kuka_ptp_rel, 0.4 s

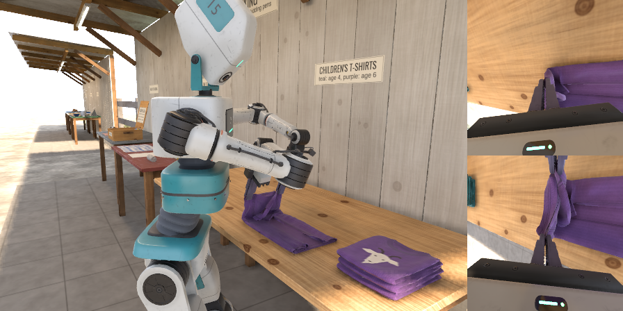R joints 69 -11 -92 97 -105 64 72, 194 250 117, -24 46 -85, 51 -69 -52, 5. L joints 97 62 -111 116 -90 96 89, 327 348 116, -27 26 -93, 52 -77 -37, 5. Torso joints 380. Base. Camera 250 -997 506, -9 98 -18, 100 9 0

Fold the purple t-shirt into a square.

R: PTP_REL {A1 1.55, A2 8.30, A3 2.07, A4 4.91, A5 3.66, A6 1.66, A7 -4.10}
R: GRIP(2.9)
L: PTP_REL {A1 -1.10, A2 -11.68, A3 2.38, A4 -7.61, A5 4.07, A6 1.94, A7 3.87}
L: GRIP(3.7)
